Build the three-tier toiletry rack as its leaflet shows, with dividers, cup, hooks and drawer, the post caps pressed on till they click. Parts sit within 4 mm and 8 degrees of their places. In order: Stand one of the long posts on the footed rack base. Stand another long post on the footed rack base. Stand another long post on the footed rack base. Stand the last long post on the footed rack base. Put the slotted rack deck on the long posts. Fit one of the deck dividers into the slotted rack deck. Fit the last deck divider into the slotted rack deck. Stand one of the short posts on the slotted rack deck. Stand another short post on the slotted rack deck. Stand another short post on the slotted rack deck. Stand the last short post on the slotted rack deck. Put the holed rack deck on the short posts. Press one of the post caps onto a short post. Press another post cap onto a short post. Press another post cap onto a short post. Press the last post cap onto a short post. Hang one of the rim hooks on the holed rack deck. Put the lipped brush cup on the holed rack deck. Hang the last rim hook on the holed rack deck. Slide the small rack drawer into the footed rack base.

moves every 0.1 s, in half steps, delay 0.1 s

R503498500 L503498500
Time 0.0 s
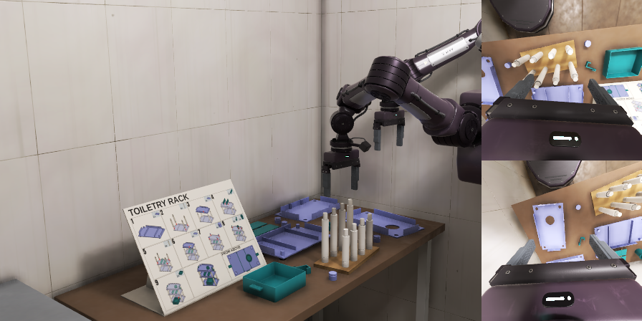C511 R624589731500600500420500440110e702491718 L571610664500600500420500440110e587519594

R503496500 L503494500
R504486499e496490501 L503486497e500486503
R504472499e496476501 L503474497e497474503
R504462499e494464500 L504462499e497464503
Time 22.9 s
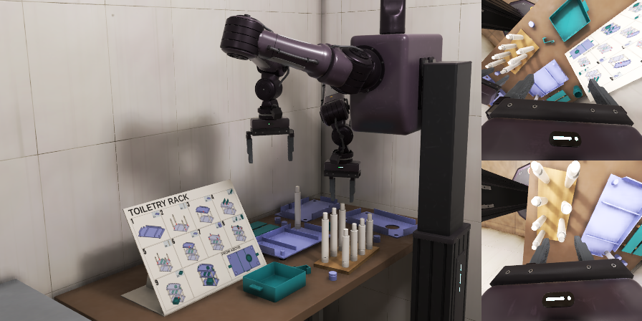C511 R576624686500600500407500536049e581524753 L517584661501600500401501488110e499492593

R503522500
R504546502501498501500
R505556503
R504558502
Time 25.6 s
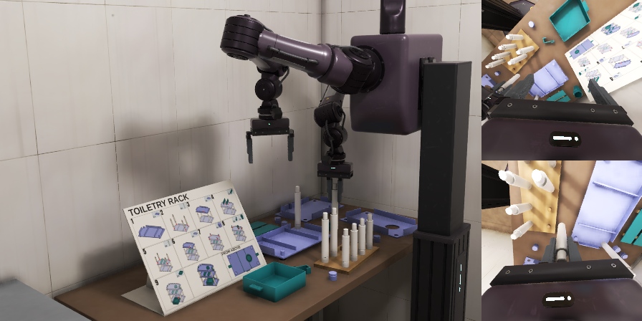C511 R571627707500600500409500542021e595520766 L517584661501600500401501488110e499492593

R481510587501508501500
R488524564501504501500
R494534535
R499536511
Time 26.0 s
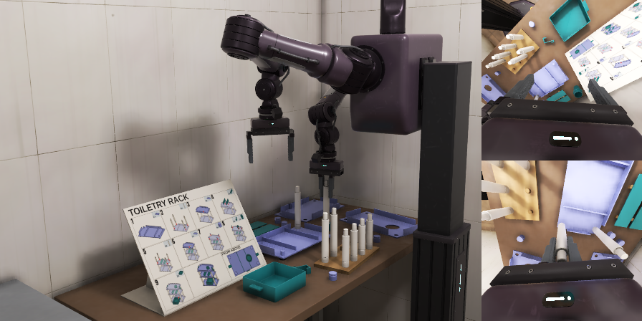C511 R568632722500600500411500546021e604519770 L517584661501600500401501488110e499492593

R500522500
R501506499
hold
hold
hold
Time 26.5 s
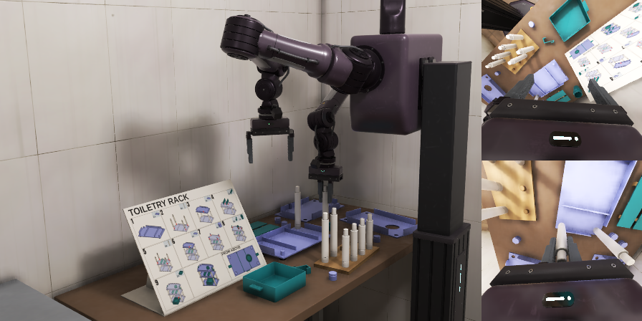C511 R567635722500600501411500546021e603521770 L517584661501600500401501488110e499492593

R501500499500502500500
hold
hold
R503498500
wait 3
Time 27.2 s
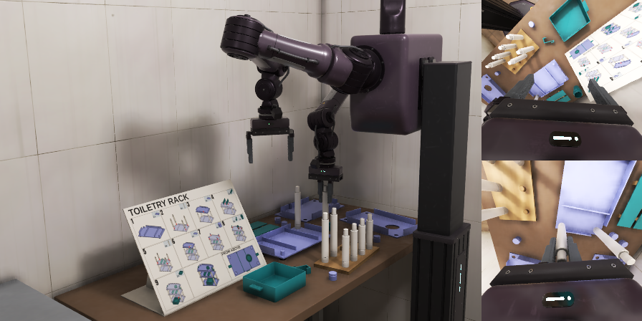C511 R567635722500600501412500547021e603521770 L517584661501600500401501488110e499492593

R503500497
R503504497
R503508500
R503510500
R503510500
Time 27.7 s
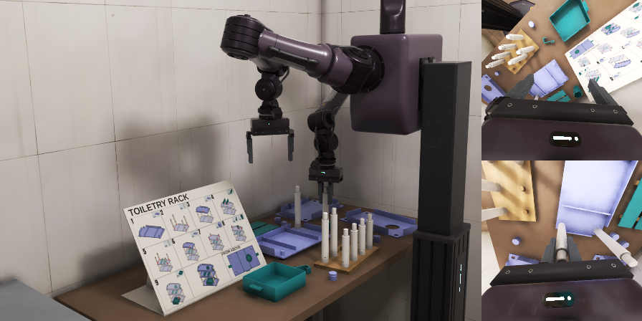C511 R568636722500600501412500547021e603522770 L517584661501600500401501488110e499492593

R503508500
R501508499
R501508499
R501508499
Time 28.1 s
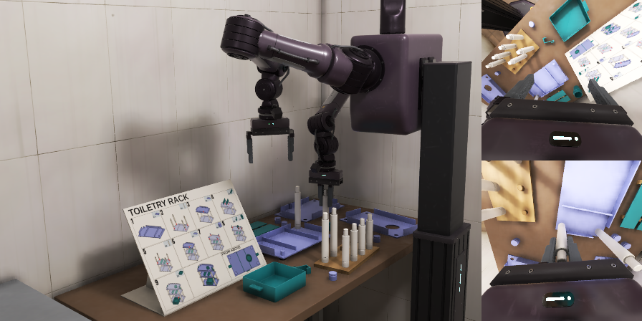C511 R568639722500600501412500547021e603524769 L517584661501600500401501488110e499492593

R503510500
R503508500
R503504500
hold
